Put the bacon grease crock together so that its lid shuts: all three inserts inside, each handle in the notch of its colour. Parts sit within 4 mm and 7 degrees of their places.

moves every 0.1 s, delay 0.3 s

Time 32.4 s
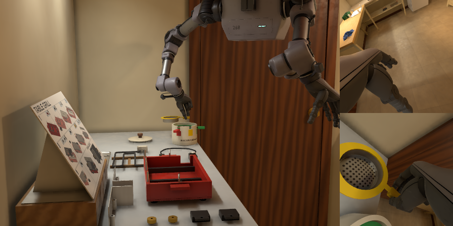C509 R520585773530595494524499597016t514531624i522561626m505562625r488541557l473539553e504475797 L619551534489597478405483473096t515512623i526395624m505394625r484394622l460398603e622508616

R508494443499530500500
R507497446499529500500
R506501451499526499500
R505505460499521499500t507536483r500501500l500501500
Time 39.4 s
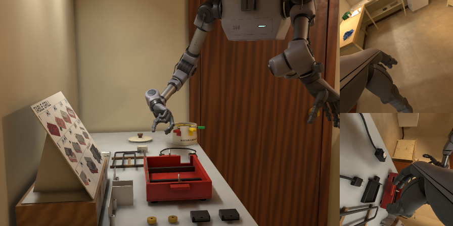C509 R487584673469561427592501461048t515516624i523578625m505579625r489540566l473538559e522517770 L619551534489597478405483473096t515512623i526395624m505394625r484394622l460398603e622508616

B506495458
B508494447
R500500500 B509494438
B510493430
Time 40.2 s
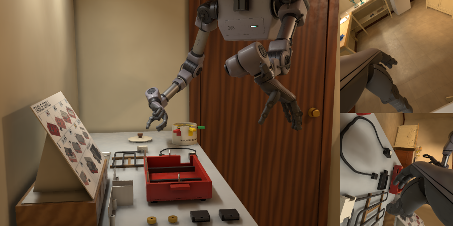C509 R477584696454561436582500442048t515516624i523578625m505579625r489540566l473538559e532517784 L577551532484597481402483493096t515512623i526395624m505394625r484394622l460398603e597508612

B511492421
B511492424
B510493432
B509494439
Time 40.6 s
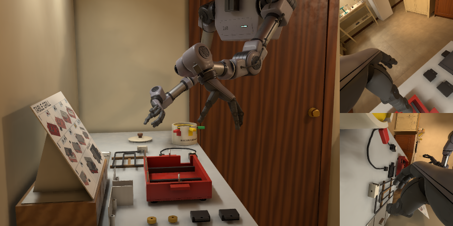C509 R472584724440561448566500425048t515516624i523578625m505579625r489540566l473538559e546517796 L532551541481597485403483516096t515512623i526395624m505394625r484394622l460398603e569508614

B507495449
B506496460
B504497472
B502499485
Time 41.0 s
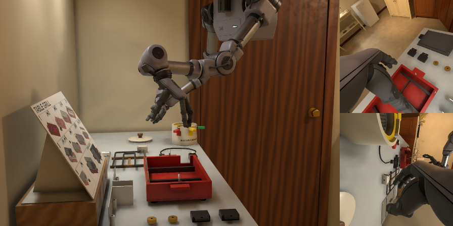C509 R473584747431561461550500413048t515516624i523578625m505579625r489540566l473538559e559517804 L495551556478597489408483535096t515512623i526395624m505394625r484394622l460398603e546508620

hold
hold
hold
hold
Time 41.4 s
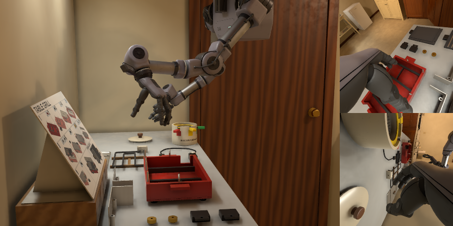C509 R475584758428561467542501409048t515516624i523578625m505579625r489540566l473538559e566517806 L480551566477597491411483543096t515512623i526395624m505394625r484394622l460398603e536508625

hold
R498502502500503501500
R495504505499507501500
R491508508499514502500
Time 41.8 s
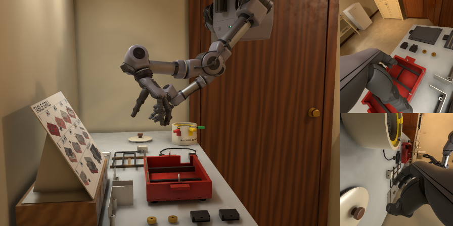C509 R475584757428561467542501409048t515516624i523578625m505579625r489540566l473538559e566517806 L480551565477597491411483543096t515512623i526395624m505394625r484394622l460398603e537508624

R487511511499519503500
R483519512499521502500
R481524510499519501500
R483523505500512501500
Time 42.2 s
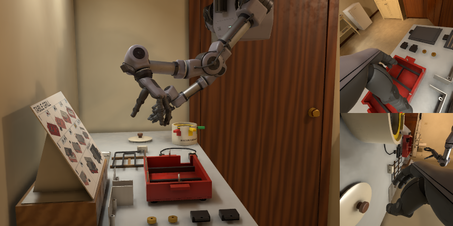C509 R472586760423559476530500405048t515516624i523578625m505579625r489540566l473538559e567518805 L480551565477597491411483543096t515512623i526395624m505394625r484394622l460398603e537508624

R490517501
R495509500
R498503500500501500500
hold
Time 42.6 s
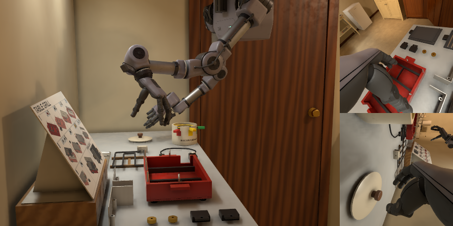C509 R465595764419558492509499400048t515516624i523578625m505579625r489540566l473538559e567523796 L480551565477597491411483543096t515512623i526395624m505394625r484394622l460398603e537508624

hold
R496508498t500502500i500499500m500498500
R491516497500499500500t501504500m500499500
R487521496t501509499i500497500m500497499r500500498l500500499
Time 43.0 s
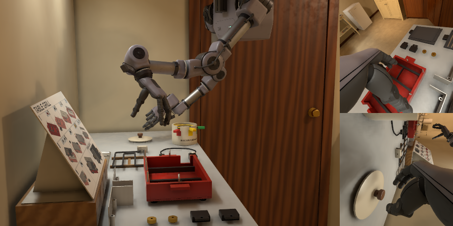C509 R464596764419558493508499400048t515516624i523578625m505579625r489540566l473538559e566524794 L480551565477597491411483543096t515512623i526395624m505394625r484394622l460398603e537508624

R488520497t500502500m500498500r500501500l500500501
R491516497t500503500i500496500m500495500r500500501
R494512498t500502500i500496500r500500501l500500501
R496508500i500496500m500496500
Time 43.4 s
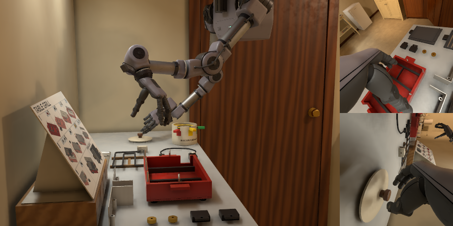C509 R461603763418557492509499400040t515521624i523576625m505577625r489540565l473538559e560526790 L480551565477597491411483543096t515512623i526395624m505394625r484394622l460398603e537508624

R498505500t500503500i500496500m500496500
Rt500503500i500496500m500496500
R500500500i500496500m500496500
Rt500498500i500496500m500496500
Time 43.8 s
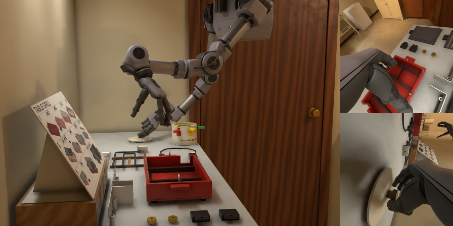C509 R458607762418557492509499400033t515523624i523572625m505572625r489540566l473538560e554528785 L480551565477597491411483543096t515512623i526395624m505394625r484394622l460398603e537508624

Ri500496500m500496500
Ri500496500m500496500
Ri500496500m500496500
Ri500496500m500500501
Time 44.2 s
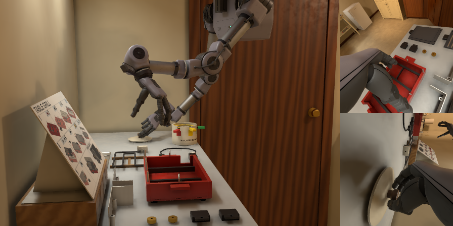C509 R458607762419558492509499400028t515524624i522568625m505568625r489540566l473538560e554528785 L480551565477597491411483543096t515512623i526395624m505394625r484394622l460398603e537508624

Ri500496500m500501500
R500499500i500496500
R500494500t501511498i500496499m500494498r500500499l500500499
R501487500t501518496i499493498m500490497r500500497l500500497
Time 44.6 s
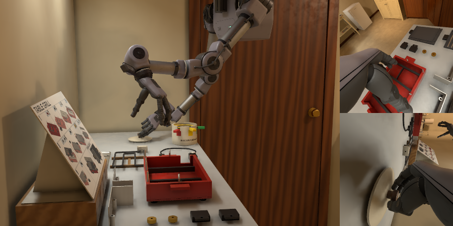C509 R458607762419558492509499400027t515522624i522563625m505565626r489540566l473538560e554528785 L480551565477597491411483543096t515512623i526395624m505394625r484394622l460398603e537508624

R505475500500499500500t501520496i499492497m500490497
R512464497499497500500t500513497m500495498r500500497
R527459494500493500500t500505499i500496499m500497500r500500497l500500498
R541459490500489500500t500502500i500498500m500497500r500500497l500500498
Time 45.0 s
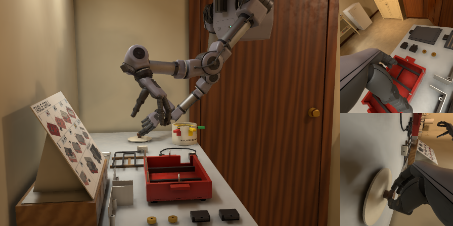C509 R458604762419558493509500400015t516530623i522561625m505558623r489540564l473538558e556527787 L480551565477597491411483543096t515512623i526395624m505394625r484394622l460398603e537508624

R552461487499486500500t499490504i500506503m500504503r500500504l500500503
R555462485499484500500t499494503i500503502m500502502
R556468485499484501500t499497503i500500502m500499502
R559472484499484500500t500504501i500496500
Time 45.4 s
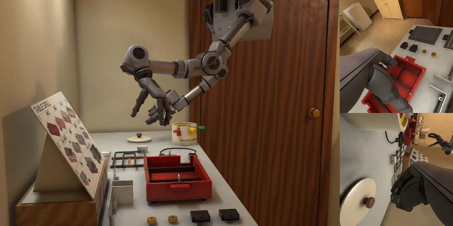C509 R471587759420558484519500402000t516540621i521554623m505554623r489540561l473538556e568521799 L480551565477597491411483543096t515512623i526395624m505394625r484394622l460398603e537508624

R563481484499484500500t500505500i499495500m500496500
R563489484500484500500t500506500i500495500m500496500
R558498485500485500500t500505500
R546504488499488500500t500505500
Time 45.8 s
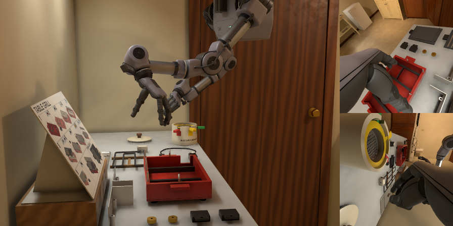C509 R494575752426558467540499408003t515536625i521555625m505554625r489540566l473538560e582509811 L480551565477597491411483543096t515512623i526395624m505394625r484394622l460398603e537508624

R531510492499492500500t501509497i500494498m500496498r500500499l500500499
R518513496t502520492i499489495m500491495r500500497l500500498
R505509498t502512495i499492497m500494497l500500497
R501504499500499500500t501505498i500496498m500498499r500500497
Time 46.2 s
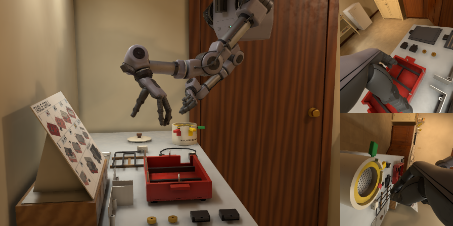C509 R516574746433558454556499417000t515541625i521552626m505551625r489540566l473538560e593502813 L480551565477597491411483543096t515512623i526395624m505394625r484394622l460398603e537508624

Rt501502499i500498499m500499500r500500497l500500498
Rm500499500r500500497l500500498
R500500500500500501500l500500498
R500499500502500505500m500499500r500501499l500501498
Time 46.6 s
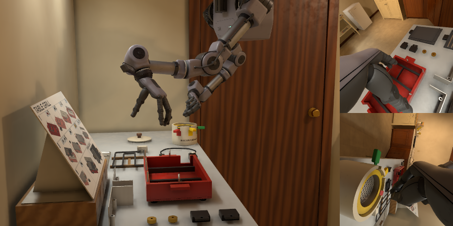C509 R519577745434557452558499418000t515542624i521551626m505549624r489540563l473538557e596504810 L480551565477597491411483543096t515512623i526395624m505394625r484394622l460398603e537508624

R500499500503500509500l500501499
R500499500504500511500m500499499
R500500500505500512500
R500501500505500512500
